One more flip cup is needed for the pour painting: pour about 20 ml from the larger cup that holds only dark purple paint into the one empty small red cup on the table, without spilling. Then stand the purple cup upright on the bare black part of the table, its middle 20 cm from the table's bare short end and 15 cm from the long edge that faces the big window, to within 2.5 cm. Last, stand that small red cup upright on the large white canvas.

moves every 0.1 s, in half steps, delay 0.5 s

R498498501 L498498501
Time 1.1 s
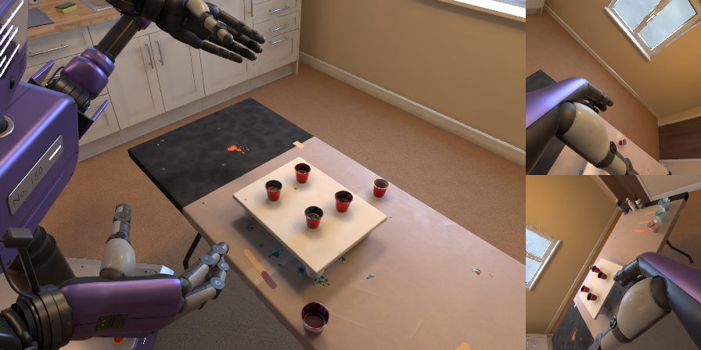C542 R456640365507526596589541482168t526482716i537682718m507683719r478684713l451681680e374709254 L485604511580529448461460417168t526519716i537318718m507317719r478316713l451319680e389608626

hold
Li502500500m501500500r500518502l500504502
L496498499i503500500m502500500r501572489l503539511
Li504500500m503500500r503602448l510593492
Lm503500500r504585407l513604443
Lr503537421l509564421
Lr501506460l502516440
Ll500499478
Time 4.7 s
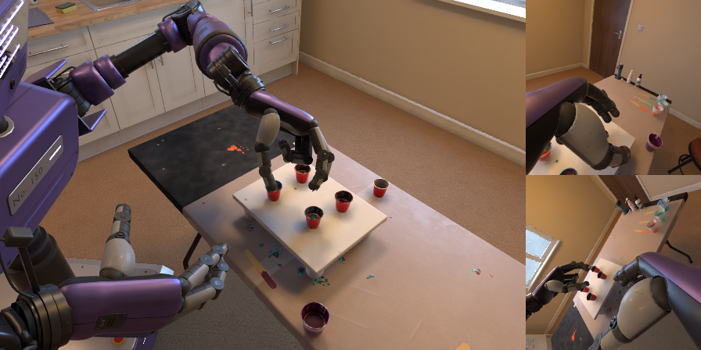C542 R456640365508527596589541482168t526482716i537682718m507683719r478684713l451681680e374709254 L519659415499571430400501503079t527471718i541366719m511366719r482430615l463431604e436617580

L535544408511522490500
L535542410511522490500
L534542414511520490500
L529536425509516490500
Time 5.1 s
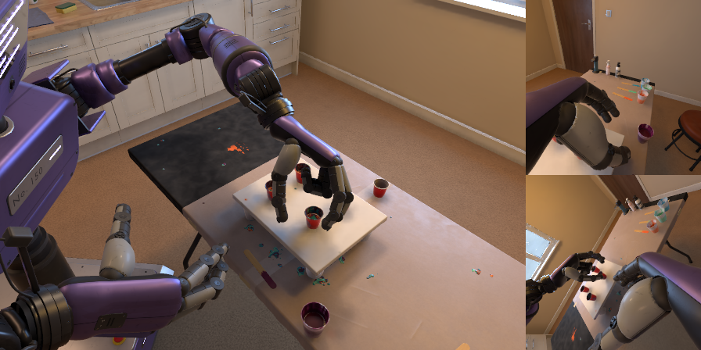C542 R456640365508527596589541481168t526482716i537682718m507683719r478684713l451681680e374709254 L525669396484580442404500527079t527471718i541366719m511366719r482430616l463432604e446622558

L521526441504510491500
L513516466502504492500
L505504487
hold
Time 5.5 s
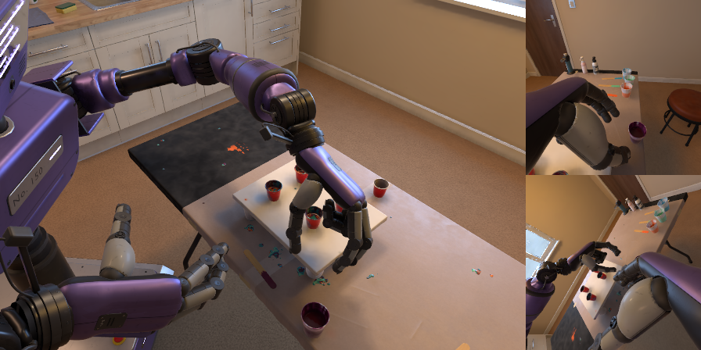C542 R456640365508527596589541481168t526482716i537682718m507683719r478684713l451681680e374709254 L532679377474586456412498548079t527471718i541366719m511366719r482430616l463432604e452632528

hold
hold
L498498501499498498500
L496500499
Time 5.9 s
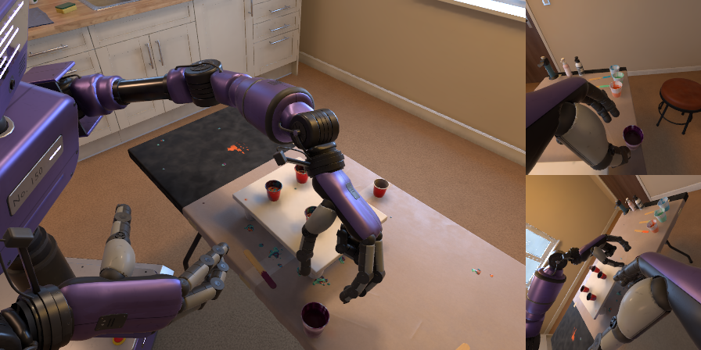C542 R456640365507526596589541482168t526482716i537682718m507683719r478684713l451681680e374709254 L535684369472588462417497555079t527471718i541366719m511366719r482430616l463432604e452636513

L487510484
L479528470
L470550455
L470562455
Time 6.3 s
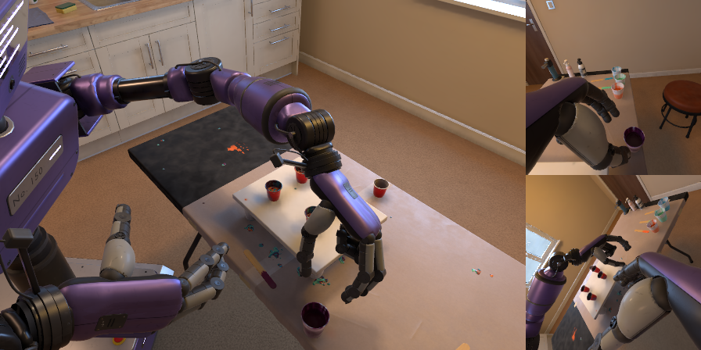C542 R456640365507526596589541482168t526482716i537682718m507683719r478684713l451681680e374709254 L535684369475588461415500553079t527471718i541366719m511366719r482430616l463432604e452635515

L475558467
L485548484t500496500i500504500m500504500e501534480
L495534497t500495500i500505500e502532484
L498522501t500495500m500505500
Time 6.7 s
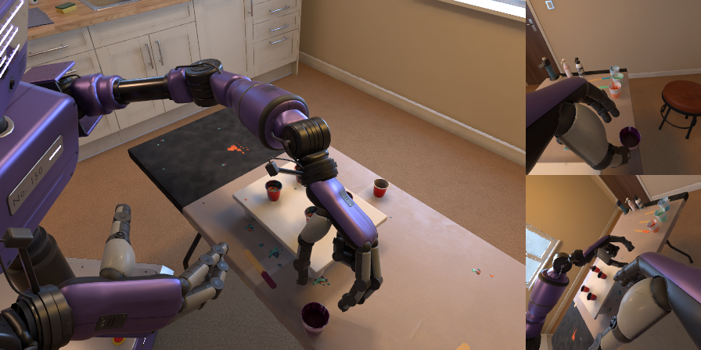C542 R456640365507526596589541482168t526482716i537682718m507683719r478684713l451681680e374709254 L532690364475588460415500553079t527471718i541366719m511366719r482430616l463432604e453638513

L498512501t500496500i500505500m500504500
L498500501t500496500i500504500m500504500
Lt500496500i500504500m500504500
Lt499496500i500504500m500504500
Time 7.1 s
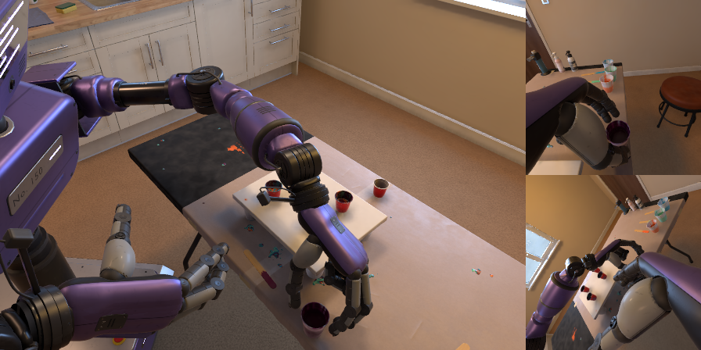C542 R456640365507526596589541482168t526482716i537682718m507683719r478684713l451681680e374709254 L529701359475588460415500553073t527468718i541369719m511369719r482430616l463432604e453641511

Lt499496500i500504500m500504500
Lt500496500i500504500m500504500
Lt500495500i500504500m500504500
Lt500495500i500499500m500504500
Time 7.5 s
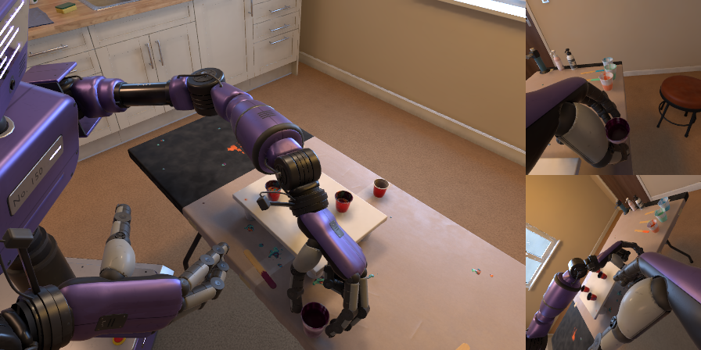C542 R455640365507526596589541482168t526482716i537682718m507683719r478684713l451681680e374709254 L529703359475588460415500553063t527463718i541374719m511374719r482430616l463432604e453643512

Lt500501500i500499500m500504500
Lm500504501
Lt500496499i500503500m501500500r500500499
Lt501491498i500504499m500501499r500499496l501499497
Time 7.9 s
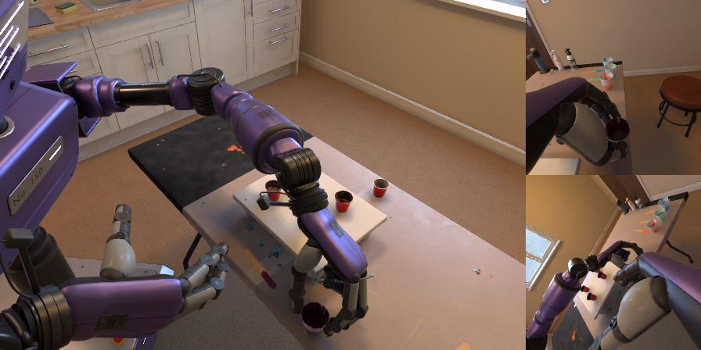C542 R456640365507526596589541482168t526482716i537682718m507683719r478684713l451681680e374709254 L529703359475588460415500553054t526459718i541378719m511379719r482430616l463432604e453643512

Lt501488498i500505499m500502498r500500495l501499495
Lm500504498r500500495
Lr500500495l501499496
Lt500492499i499505499r500499495l501499496
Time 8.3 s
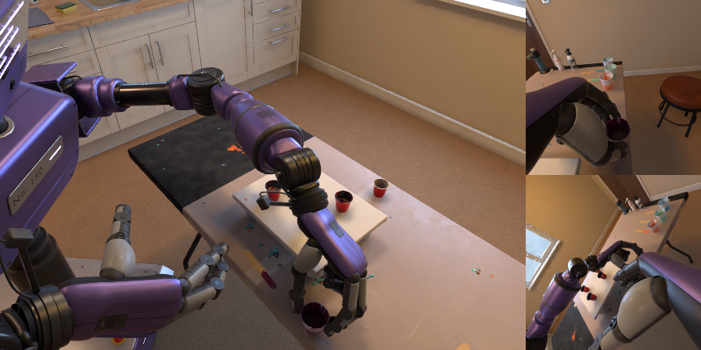C542 R456640365507526596589541482168t526482716i537682718m507683719r478684713l451681680e374709254 L529703359475588460415500553053t526459718i541378719m511382720r482430615l463432604e453642512

L496496501r500499495l501499496
L496494501r500499495l500499496
Lr500499495l500499496
hold
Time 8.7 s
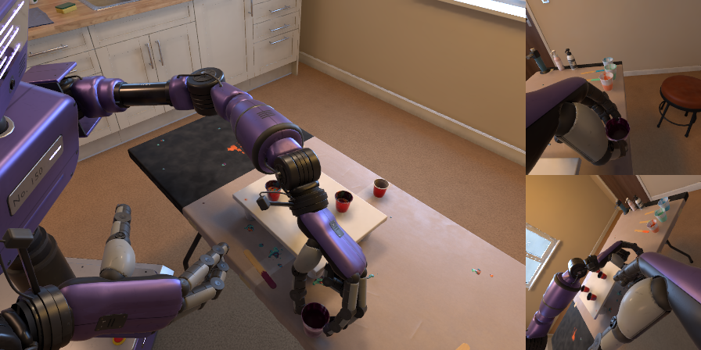C542 R456640365507526596589541482168t526482716i537682718m507683719r478684713l451681680e374709254 L529703359475588460415500553050t527456717i542378719m511382719r483429609l463430599e453642512

Lr499499496l500499496
hold
L497488503r499498497l500499497
L499472506
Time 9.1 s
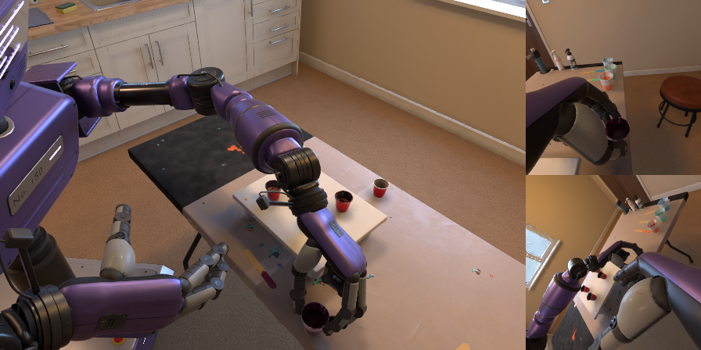C542 R456640365507526596589541482168t526482716i537682718m507683719r478684713l451681680e374709254 L529703359475588460415500553049t526456718i541379719m511382718r483429603l462429593e453642512

L501452511t501492498r500497499
L504432516
L509416523500498498500
L513404532
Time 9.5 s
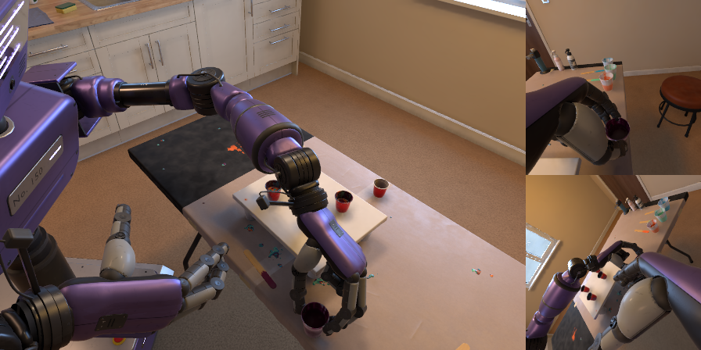C542 R456640365507526596589541482168t526482716i537682718m507683719r478684713l451681680e374709254 L529703359475588460415500553049t526456718i541379719m511382718r482428599l462427589e453642512

L515400541502498499500
L520404550504496499500
L526414560504496499500
L532424570504494499500
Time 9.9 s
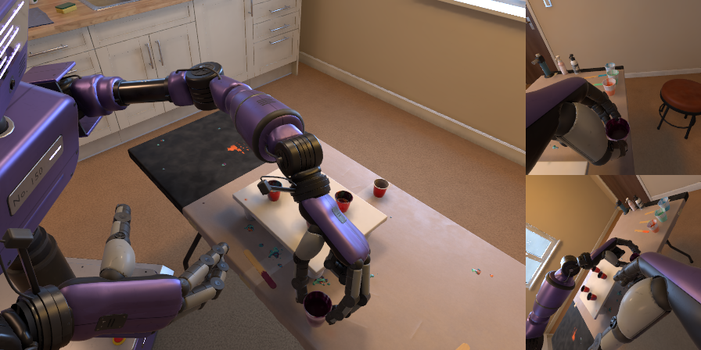C542 R456640365507526596589541482168t526482716i537682718m507683719r478684713l451681680e374709254 L530690362476588460415501552049t526456717i541379719m511382718r483425598l461427589e452636514

L536438579504492499500
L540452586507490498500e496484509
L543464593507490496500e499486512
L543472593507488496500
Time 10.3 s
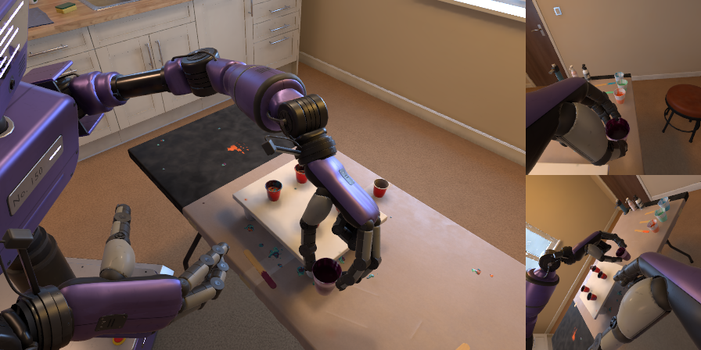C542 R456640365507526596589541482168t526482716i537682718m507683719r478684713l451681680e374709254 L535670372478589461413501549049t526456717i541379719m511382718r483425598l461427589e451626517

L544486595509488496500
L544492595509488498500
L544494595509488498500
L544496595509486496500
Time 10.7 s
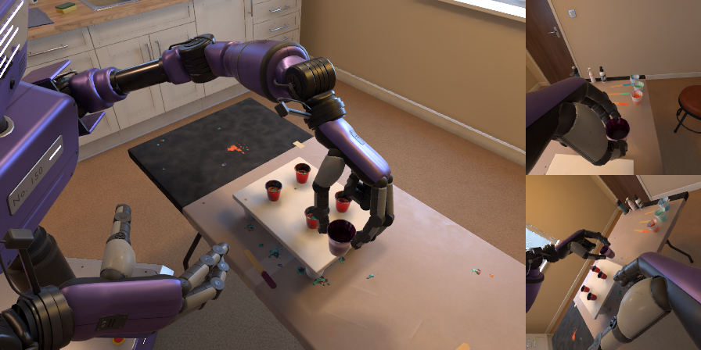C542 R456640365507526596589541482168t526482716i537682718m507683719r478684713l451681680e374709254 L545659390483591463410501543049t526456717i541379719m511382718r483425598l461427589e449619526

L544498595509486496500
L544498595510488494500
L544496595510488494500
L542496595509486496500e503504497
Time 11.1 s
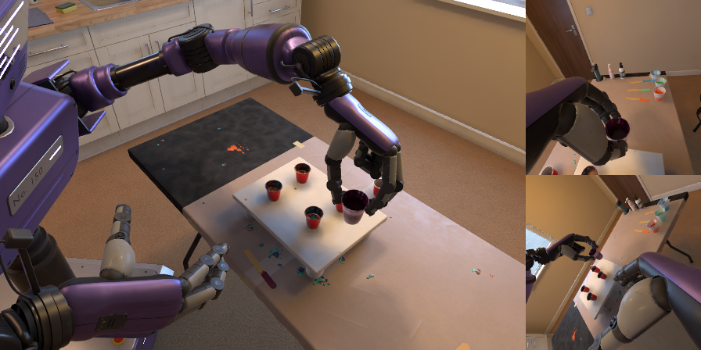C542 R456640365507526596589541482168t526482716i537682718m507683719r478684713l451681680e374709254 L556658411489593466406501534049t526456717i541379719m511382718r483425598l461427589e448617535

L543496593509486496500
L545496594509488496500
L545498594510486494500
L544498595510486494500
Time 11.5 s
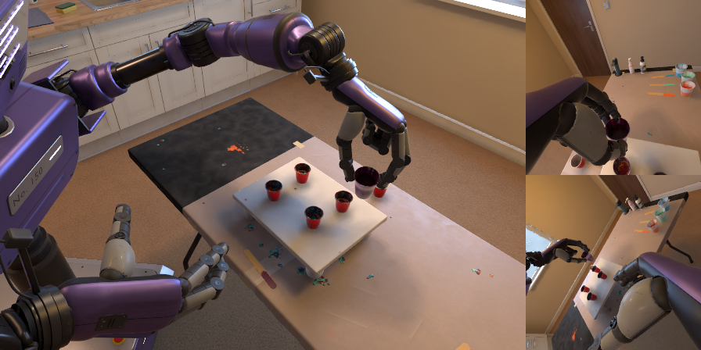C542 R456640365507526596589541482168t526482716i537682718m507683719r478684713l451681680e374709254 L566658432495595470403503525049t526456717i541379719m511382718r483425598l461427589e447616544

L543496593510486494500
L543498593510486494500
L541512591509488496500
L540530588507488496500
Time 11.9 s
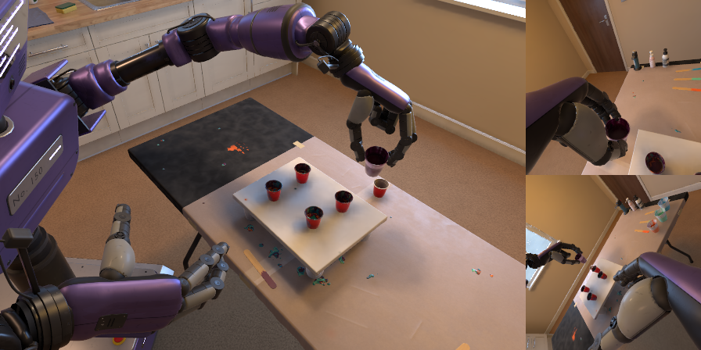C542 R456640365507526596589541482168t526482716i537682718m507683719r478684713l451681680e374709254 L577658452500597475401504515049t526456717i541379719m511382718r483425598l461427589e445614548

L537552577507490496500
L528574563505492495500
L520586544
L515586532
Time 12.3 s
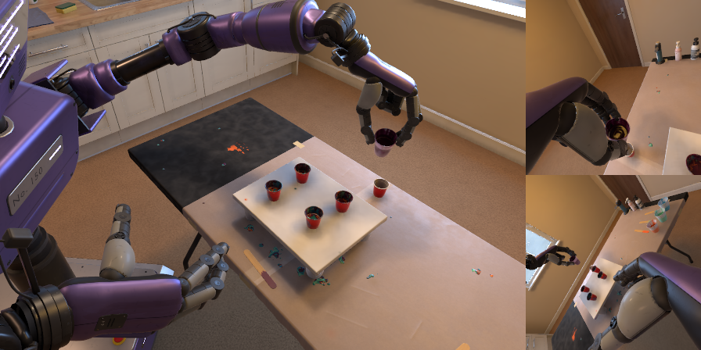C542 R456640365507526596589541482168t526482716i537682718m507683719r478684713l451681680e374709254 L588658473504598481400506506049t526456717i541379719m511382718r483425598l461427589e445615551

L509572521e515546491
L503552513e514540485
L500528510e516536477
L497512503e513528472
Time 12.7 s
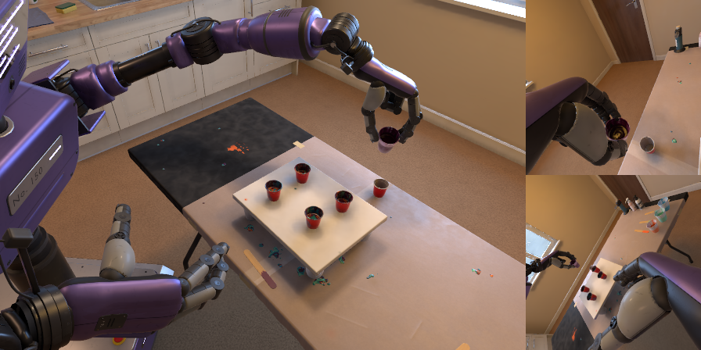C542 R456640365507526596589541482168t526482716i537682718m507683719r478684713l451681680e374709254 L595673487507599485400507501049t526456717i541379719m511382718r483425598l461427589e447622556

hold
hold
hold
L494504492507500498500t502493499m499503499
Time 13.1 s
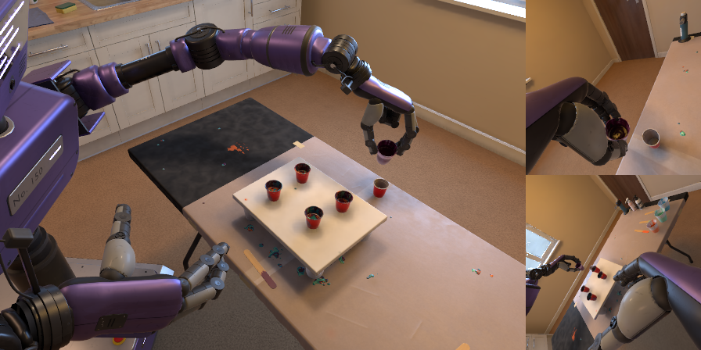C542 R456640365507526596589541482168t526482716i537682718m507683719r478684713l451681680e374709254 L597686491507599485400508501049t526456717i541379719m511382718r483425598l461427589e447627560

L492510482515500498500
L488520466522500495500
L488526458528500495500
L486528457534500494500
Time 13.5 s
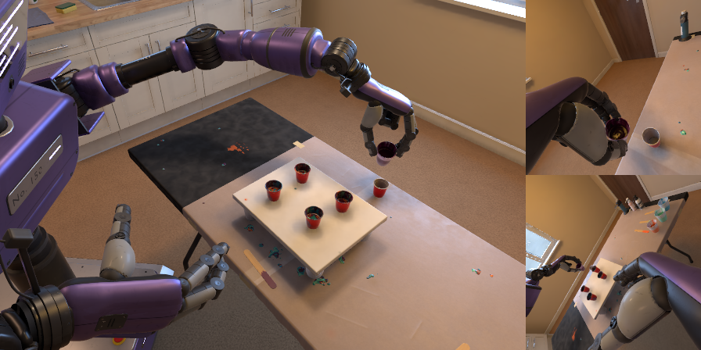C542 R456640365507526596589541482168t526482716i537682718m507683719r478684713l451681680e374709254 L597686491508599485400508501049t526456717i541379719m511382718r483425598l461427589e447627560

L488522458537500493500
L488514466539500493500
L490506475537500493500
L493502480537500493500
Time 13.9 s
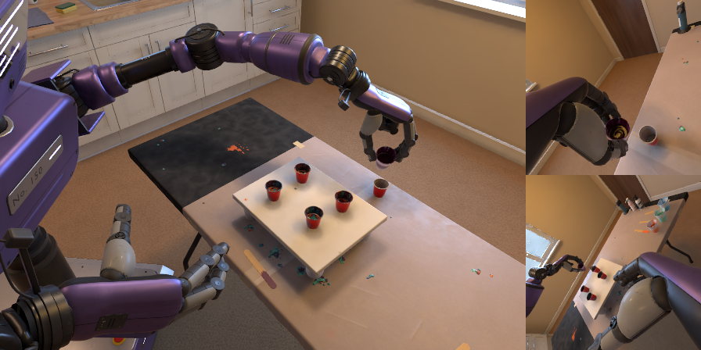C542 R456640365507526596589541482168t526482716i537682718m507683719r478684713l451681680e374709254 L596691486511599499401511502049t527456717i541379719m510382718r483425598l461427589e448625554

L492502482534502494500
L493502486530502495500t500492499m500502500
L494500490526500496500
L495498495519500497500
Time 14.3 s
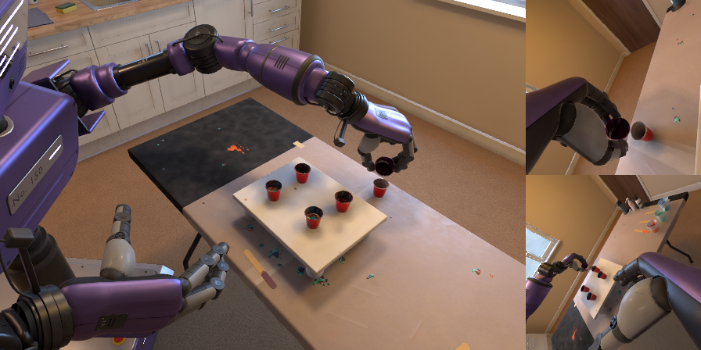C542 R456640365507526596589541482168t526482716i537682718m507683719r478684713l451681680e374709254 L595695481516596525401515505049t527456717i541379719m510382718r483425598l461427589e449622540

L495498495513502497500
L495498497
hold
L498496501500500500500
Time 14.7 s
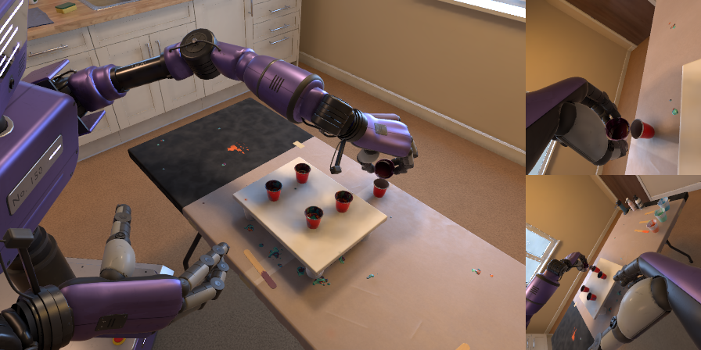C542 R456640365507526596589541482168t526482716i537682718m507683719r478684713l451681680e374709254 L595695479520587545402518509049t527456718i541379719m510382719r483425598l461427589e449621527

hold
L496498501
hold
hold
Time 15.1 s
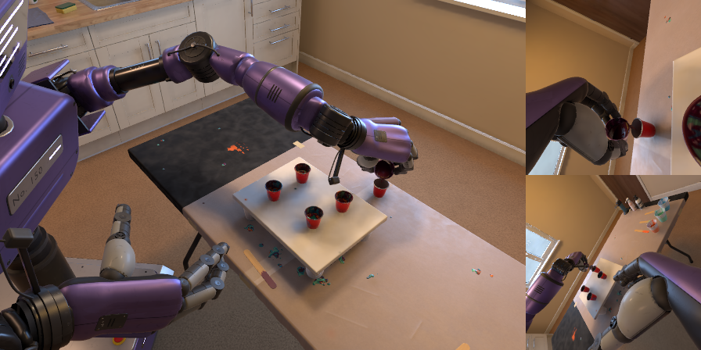C542 R456640365507526596589541482168t526482716i537682718m507683719r478684713l451681680e374709254 L595695478521584550402519511049t527456718i541379719m510382719r483425598l461427589e449621525

Lt499493498m500503499
hold
hold
hold
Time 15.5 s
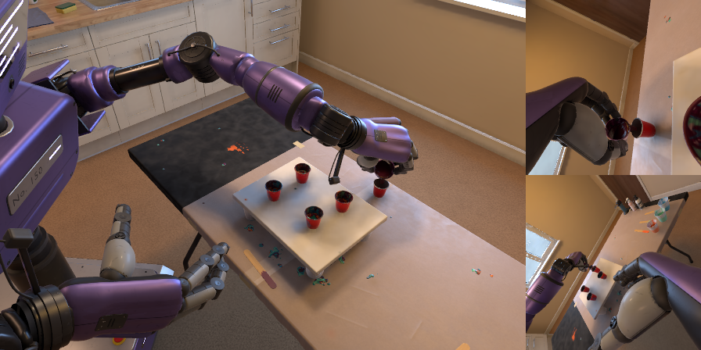C542 R456640365507526596589541482168t526482716i537682718m507683719r478684713l451681680e374709254 L594695479521584550402518510049t527456718i541379719m510382719r483425598l461427589e449621525

hold
hold
hold
hold
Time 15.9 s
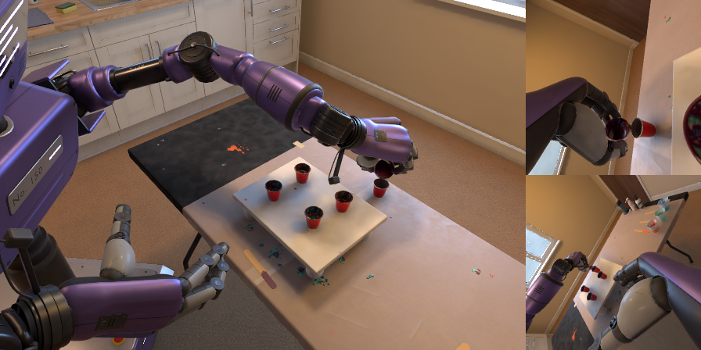C542 R456640365507526596589541482168t526482716i537682718m507683719r478684713l451681680e374709254 L595695479521584550402518510049t526456717i541379719m510382719r483425598l461427589e449621525

hold
L497496505491500502500
L498496510483500504500
L501494515474500504500
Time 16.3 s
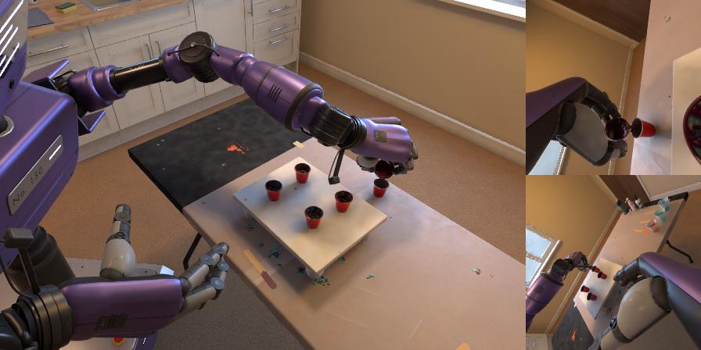C542 R456640365507526596589541482168t526482716i537682718m507683719r478684713l451681680e374709254 L595695479521584550402518510049t526456717i541379719m510382719r483425598l461427589e449621525

L501494515468500506500
L500492516465500508500
L501492521466500506500
L501492521466500506500
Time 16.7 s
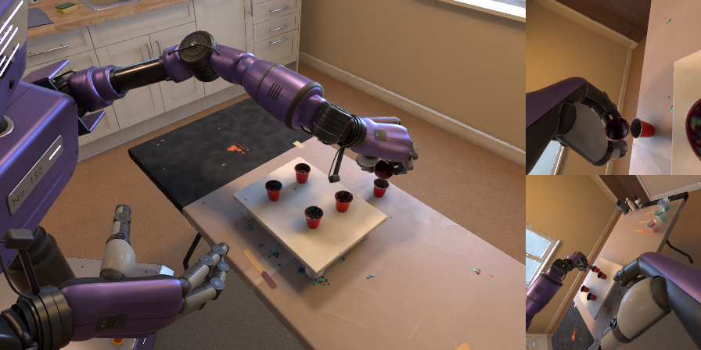C542 R456640365507526596589541482168t526482716i537682718m507683719r478684713l451681680e374709254 L595695479520587545402518509049t526456717i541379719m510382719r483425598l461427589e449621528

L501494523466500506500
L501496521472500505500
L500496516479498503500
L498496508
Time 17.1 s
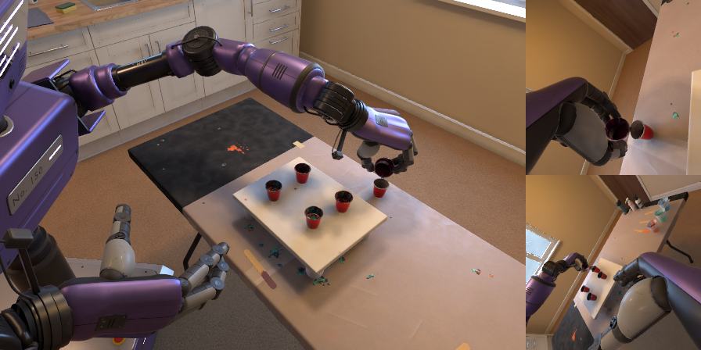C542 R456640365507526596589541482168t526482716i537682718m507683719r478684713l451681680e374709254 L595695481516596524401515506049t526456717i541379719m510382719r483425598l461427589e449622540

hold
hold
hold
L496496499500500500500
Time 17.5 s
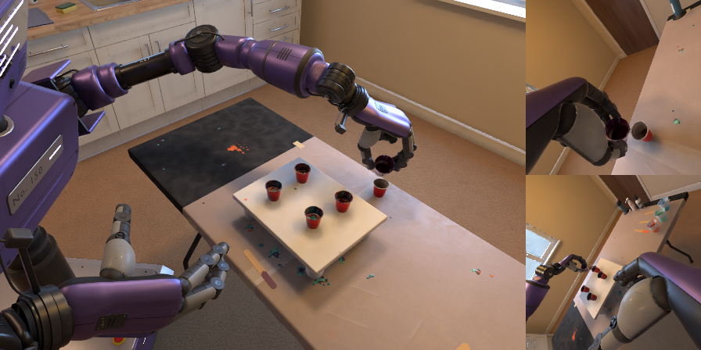C542 R456640365507526596589541482168t526482716i537682718m507683719r478684713l451681680e374709254 L596695483511599504401511503049t526456717i541379719m510382719r483425598l461427589e449625551

hold
Lt501493499
hold
L498496501
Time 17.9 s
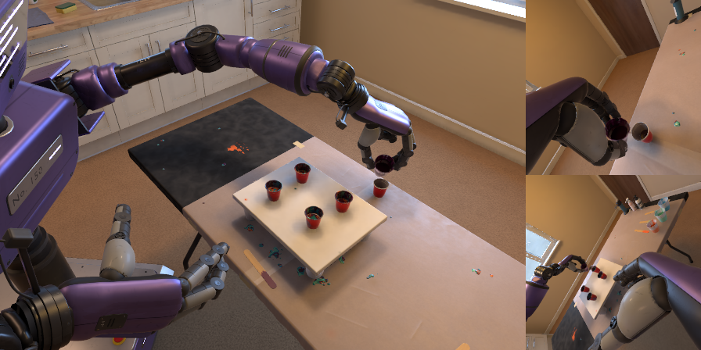C542 R456640365507526596589541482168t526482716i537682718m507683719r478684713l451681680e374709254 L596695484511599503401511502049t526456717i541379719m510382719r483425598l461427589e449626552

L499492506494500500500
L499484512487500503500
L500476525478500505500
L501470531470500505500
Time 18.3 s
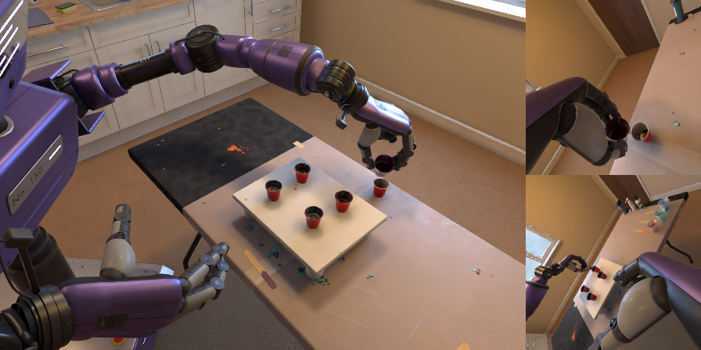C542 R456640365507526596589541482168t526482716i537682718m507683719r478684713l451681680e374709254 L596695484511599503401511502049t526456717i541379719m510382719r483425598l461427589e449626552

L489468543466498504500
L472472555466494504500
L447480563472490503500e473518590
L426492566483486502500e462504596
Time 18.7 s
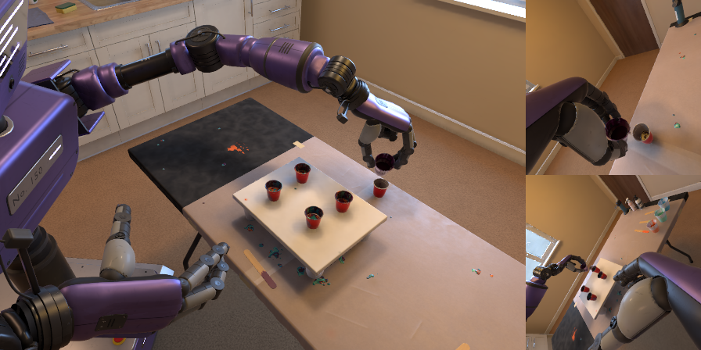C542 R456640365507526596589541482168t526482716i537682718m507683719r478684713l451681680e374709254 L596692485509599494400509502049t526456717i541379719m510382719r483425598l461427589e448627555

L412500565491484502500e455498592
L407498566495484505500
L409498568496486507500
L411508569496486509500
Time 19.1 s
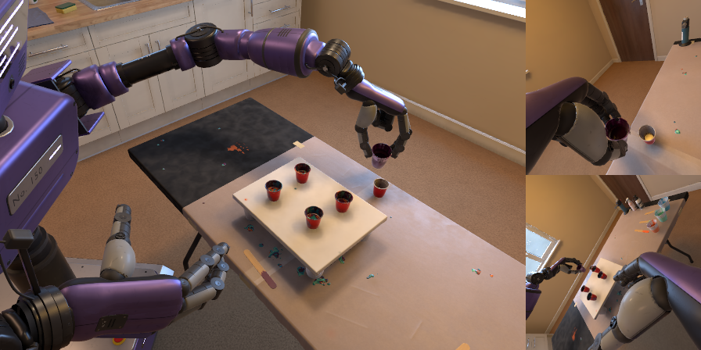C542 R456640365507526596589541482168t526482716i537682718m507683719r478684713l451681680e374709254 L591687494508596473400507496049t526456717i541379719m510382719r483425598l461427589e442629575

L410510570497486512500
L410506570498486510500
L411504569498488510500e455510549
L409508566497488512500e454506544
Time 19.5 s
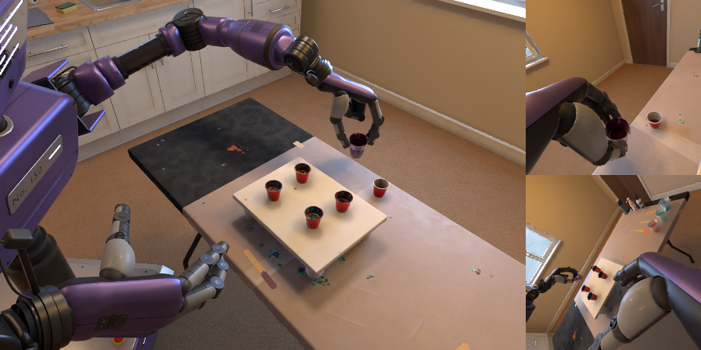C542 R455640365507526596589541482168t526481716i537682718m507683719r478684713l451681680e374709254 L572686508516593468402511481049t526456717i541379719m510382719r483425598l461427589e427626601

L411506567495486511500
L409504566496486509500
L409506568498486510500
L409508566498486508500
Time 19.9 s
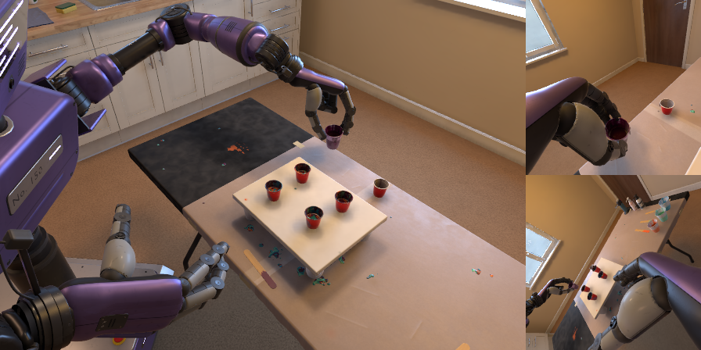C542 R455640365507526596589541482168t526481716i537682718m507683719r478684713l451681680e374709254 L554688522521592467406510468049t526456717i541379719m510382719r483425598l461427589e412628619

L409506566498486508500e446522536
L409504566498486508500e444522534
L410506564496486509500e443524531
L410506564496486509500e446528526
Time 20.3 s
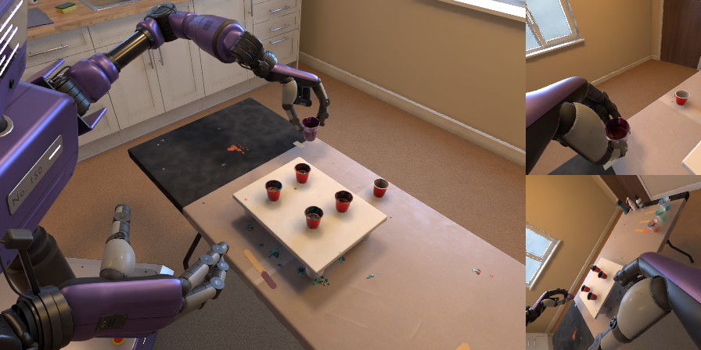C542 R456640365507526596589541482168t526481716i537682718m507683719r478684713l451681680e374709254 L535689536525591466411508456049t526456717i541379719m510382719r483425598l461427589e395633632

L409506566496484507500e442532525
L409504566496484507500e441534522
L410506564496486507500e439536520
L412508563498486508500
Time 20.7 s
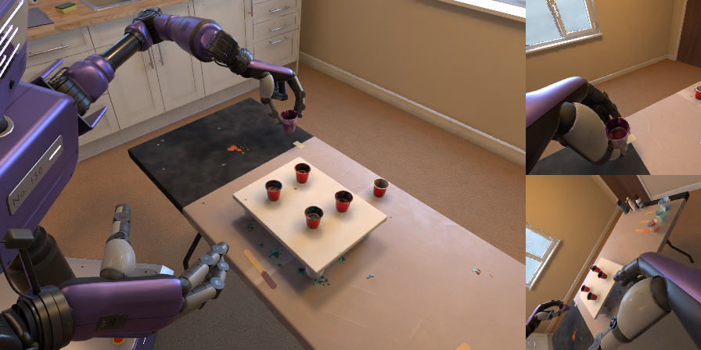C542 R456640365507526596589541482168t526481716i537682718m507683719r478684713l451681680e374709254 L517690550530589466417507445049t526456717i541379719m510382719r483425598l461427589e377641643

L427522554498488508500
L447540538499492506500
L470548521500496506500
L487542509
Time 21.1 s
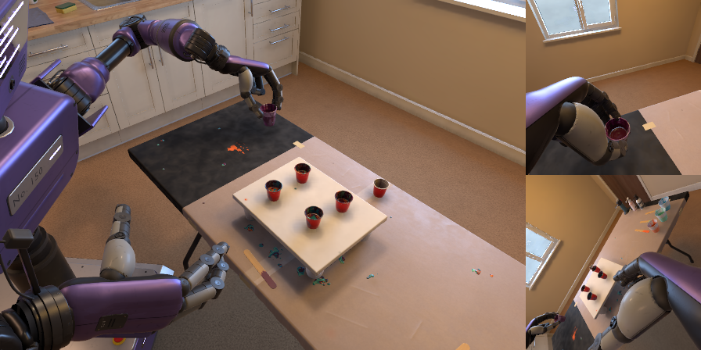C542 R456640365507526596589541482168t526481716i537682718m507683719r478684713l451681680e374709254 L498691564534588466425504434049t526456717i541379719m510382719r483425598l461427589e358652651

L496528501
L498520500
L498508500
hold
